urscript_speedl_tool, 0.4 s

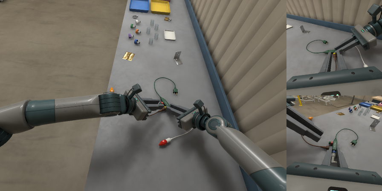R 186 602 380, -44 60 67, 83 0 55, 19. L 118 553 364, 75 53 39, 52 -11 -85, 22. Camera 626, 7 80 59, 100 -8 0

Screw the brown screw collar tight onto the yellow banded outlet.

speedl(in_tool([-0.001, 0.000, 0.000, 0.00, 0.00, 0.00]), a=5) # right
rq_move(255) # right
speedl(in_tool([0.001, 0.000, 0.000, 0.00, 0.00, 0.00]), a=5) # left
rq_move(211) # left
